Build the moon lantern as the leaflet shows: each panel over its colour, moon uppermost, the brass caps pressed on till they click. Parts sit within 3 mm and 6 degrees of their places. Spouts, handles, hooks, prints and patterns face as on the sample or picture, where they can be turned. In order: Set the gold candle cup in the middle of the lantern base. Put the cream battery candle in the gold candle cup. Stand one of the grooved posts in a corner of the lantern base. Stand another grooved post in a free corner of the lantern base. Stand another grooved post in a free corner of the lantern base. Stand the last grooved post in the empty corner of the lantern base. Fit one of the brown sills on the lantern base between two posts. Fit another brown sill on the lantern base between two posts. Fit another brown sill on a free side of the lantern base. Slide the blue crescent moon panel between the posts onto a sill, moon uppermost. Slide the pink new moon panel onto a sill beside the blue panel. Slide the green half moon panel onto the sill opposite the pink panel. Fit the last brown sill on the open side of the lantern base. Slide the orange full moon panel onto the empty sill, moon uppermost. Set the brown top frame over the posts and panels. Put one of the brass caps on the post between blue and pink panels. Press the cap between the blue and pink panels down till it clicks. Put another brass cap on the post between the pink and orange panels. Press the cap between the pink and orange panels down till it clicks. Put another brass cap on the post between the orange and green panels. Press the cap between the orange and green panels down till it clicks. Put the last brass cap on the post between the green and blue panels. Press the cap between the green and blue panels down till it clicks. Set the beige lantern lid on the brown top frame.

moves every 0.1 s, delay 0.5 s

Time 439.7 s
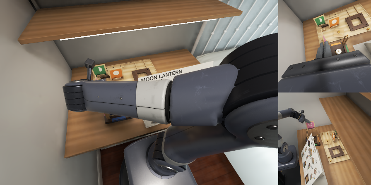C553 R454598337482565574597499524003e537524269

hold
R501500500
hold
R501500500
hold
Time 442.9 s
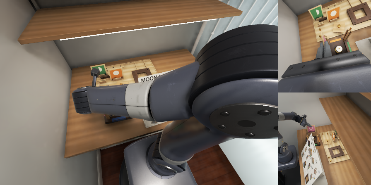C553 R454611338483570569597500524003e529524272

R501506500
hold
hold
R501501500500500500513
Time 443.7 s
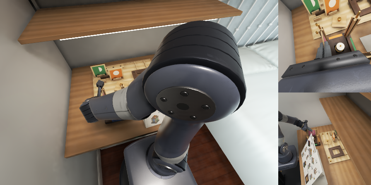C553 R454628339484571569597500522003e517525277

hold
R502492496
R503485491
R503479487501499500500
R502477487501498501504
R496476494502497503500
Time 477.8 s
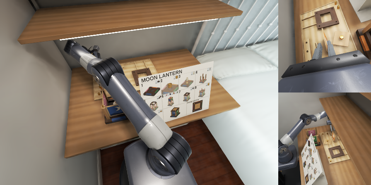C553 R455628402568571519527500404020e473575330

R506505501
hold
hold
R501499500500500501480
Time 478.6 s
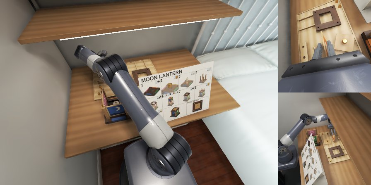C553 R464637404568571518526500404020e477572331

hold
R501490499
R501481499
R501480500500499500500
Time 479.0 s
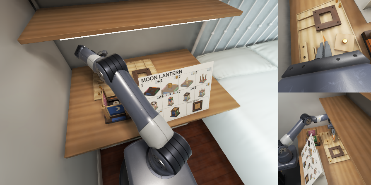C553 R464637404568571518526500404003e477572332

R501484501500497500500
R501487501500493500500
R501489500500488500500
R501490500501484500500
R501490500501482500500
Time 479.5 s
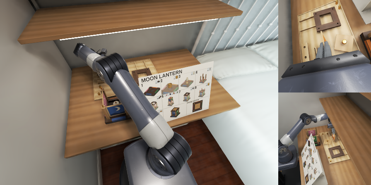C553 R464633404568571518526500404003e477571331

R501490499500481500500
R501490497499481501500
R502489496500481501500
R502490496500481501500
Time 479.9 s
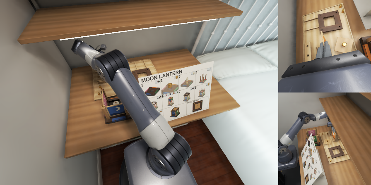C553 R464627404565571526537500407003e479565328

R502491496500481500500
R503491495500481500500
R503491494499481501500
R503492493499481501500
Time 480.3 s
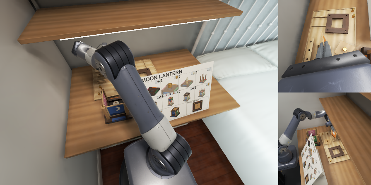C553 R464623404556571543561500421003e484553320

R503493493500481500500
R503493493500481500500
R503493492499481501500
R503494492499481501500
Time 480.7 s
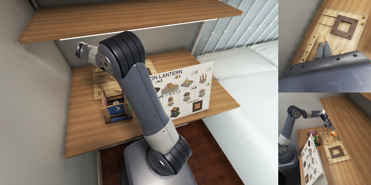C553 R464620403541571557582500442003e492543312

R503494492500481500500
R503495492500481500500
R502494491499481501500
R503493490499481501500
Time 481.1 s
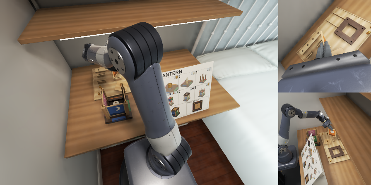C553 R465617400522572566595500468003e501536305

R504492489500481500500
R505492489501481500500
R505493489501483500500
R506492488501485500500
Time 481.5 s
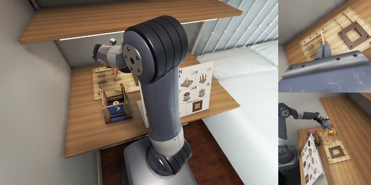C553 R466615396502572569600500498003e509530298

R506492489500486500500
R506493490500486500500
R505494491500486499500
R505494490500486499500
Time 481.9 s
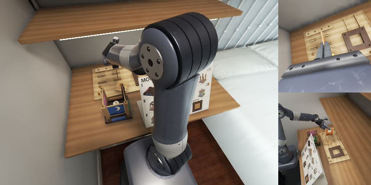C553 R467612392484573567597500522003e517527291

R505495490499484499500
R504494490499482500500
R502493490499481500500
R502492489500480500500
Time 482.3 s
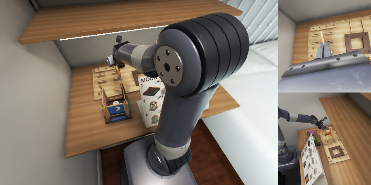C553 R469609387468572561589501546003e522526286

R502492489500480500500
R502491490500481501500
R502491490500481501500
R502492490501481500500
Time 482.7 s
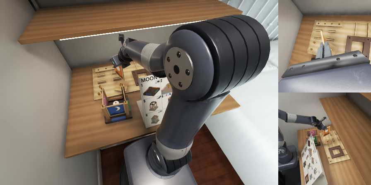C553 R471607383457573553577500563003e525525283

R503492490501480500500
R503491489500480501500
R504491488500481501500
R504492488500481500500
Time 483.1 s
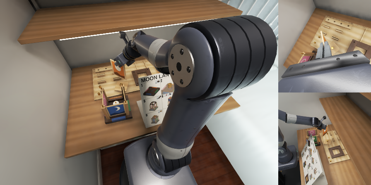C553 R471603378441573535552501585003e526525284

R505492489500481500500
R506491489500481501500
R506492489500483501500
R506493490500485501500
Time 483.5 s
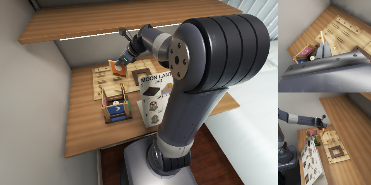C553 R472599373433572517525501597003e527525287

R505494493500488501500
R504496495499492500500
R502498497499496500500
hold
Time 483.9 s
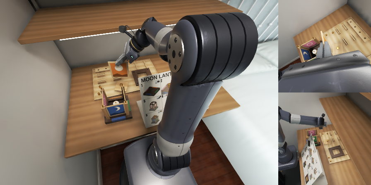C553 R474596369431572500500500600003e527526291

hold
hold
hold
R500500500
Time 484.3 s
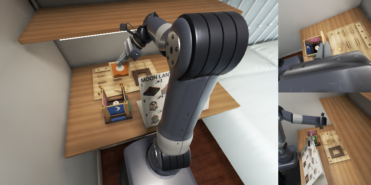C553 R476593365431571485479500598003e527527295

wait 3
R495499494500500501500
R490499488500499502500
R485498482500499503500
R483498479500500503500
R485498480500500503500
R488498485499500503500
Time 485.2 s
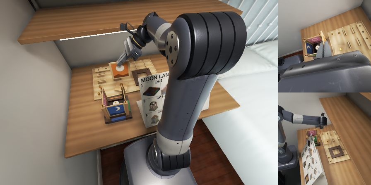C553 R476593365431571483477501597003e526527295

R492499490
R495502494500500501500
R498505497
R499508498
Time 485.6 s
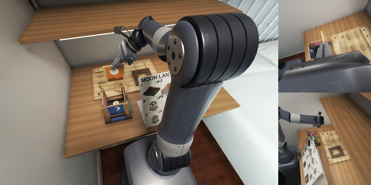C553 R469593357429568483477500597003e526526290

R500511499
R501512500
R501507500
hold
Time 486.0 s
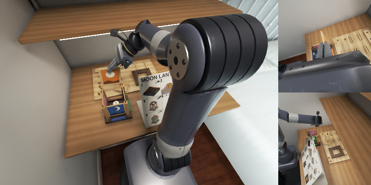C553 R466593353427566483477500597003e526525287

hold
R500503500
R499506500
hold
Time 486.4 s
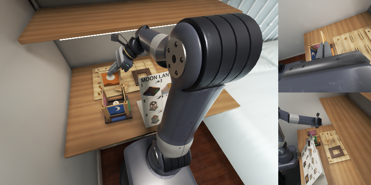C553 R465598353427566482476500597003e526526288

R500501499
hold
hold
R502499500
R503499500
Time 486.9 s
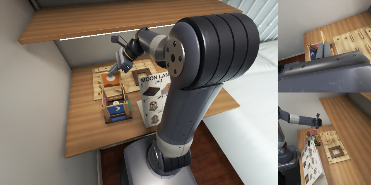C553 R465599353427566483476500597003e525526289

hold
hold
hold
R502503500
R502506500
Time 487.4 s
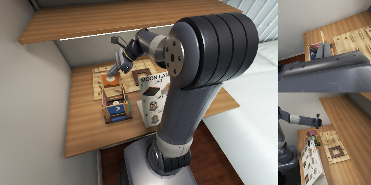C553 R465600353427566483476500597003e525526289

hold
R501501500
hold
hold
hold
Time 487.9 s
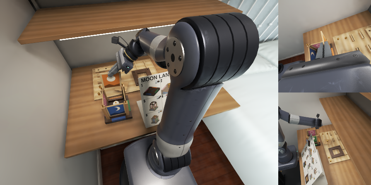C553 R466600353427566483476500597003e526526289

R499504499501500498500
R496508499501500496500
R496508499501500496500
R497507499501500496500
R499507499
R499509499
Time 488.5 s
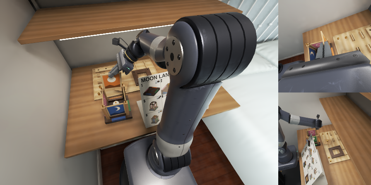C553 R466601353427566482477500597003e525526290

R500515499
R500522500
R500529500
R500532500
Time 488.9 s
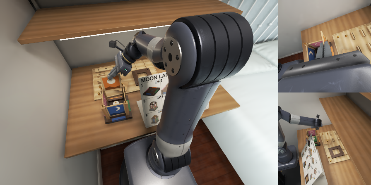C553 R464605353431570484477500597003e525526290

R501530500
R501524500
R501519499
R501513499
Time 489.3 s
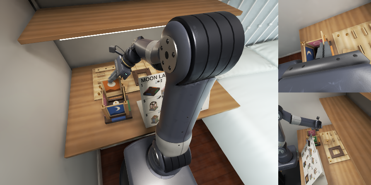C553 R464610353431571484476500597003e523527293

R501506500
hold
hold
R500501500500500500513
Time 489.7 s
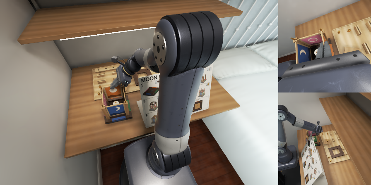C553 R464624353431571483476500597003e521529300

hold
hold
hold
hold
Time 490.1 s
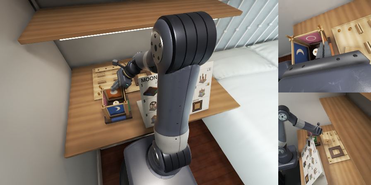C553 R464628353431571483476500597003e521530303

hold
R506492501
R511485502
R513481503500501500500
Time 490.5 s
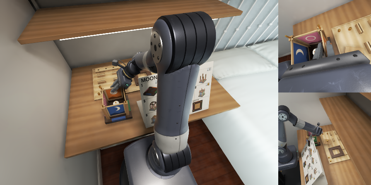C553 R464628353431571483476500597016e521530303

R512481503499502500536
R509484504498505500500
R505489506496509499500
R502492511494512499500
R502495517493514498500
R502502521493516496500
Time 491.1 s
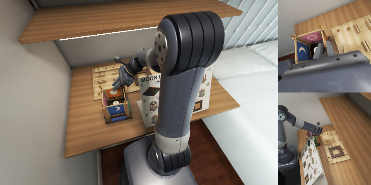C553 R466624353431571484477500597016e523529299

R503508524494516495500
R504513525495516493500
R505517525496516491500
R507518525496515490500
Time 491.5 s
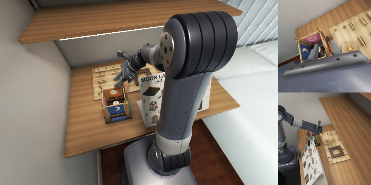C553 R470618357430571488489506599046e524528296

R509518525497515490500
R512517523497515490500
R514515520497515490500
R515514518497516490500
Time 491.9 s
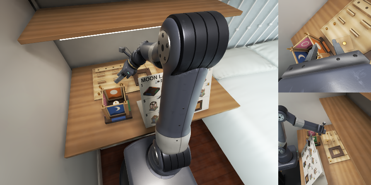C553 R471621367434575498514515598052e523529300

R515512517497516490500
R516512517496515490500
R516512518496516490500
R516512517496516491500
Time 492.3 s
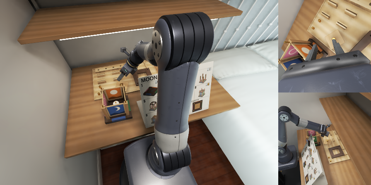C553 R475629378447584507539517591052e521531306

R516511516496516491500
R517511517496516491500
R516510517496516492500
R516510517496516493500
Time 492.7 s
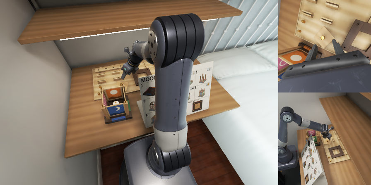C553 R481634386463592513561514578052e520534311

R515510517496516493500
R514509516496515494500
R512508514497514495500
R509506509498510496500
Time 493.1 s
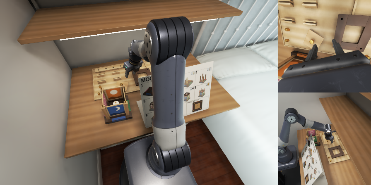C553 R489640394479597514580509560052e518537317

R506503506499507497500
R504501503
hold
hold
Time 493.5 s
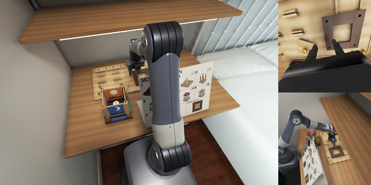C553 R495644401492599510592503538052e516543325

hold
R499506499499500500500
R499514499
R499521500
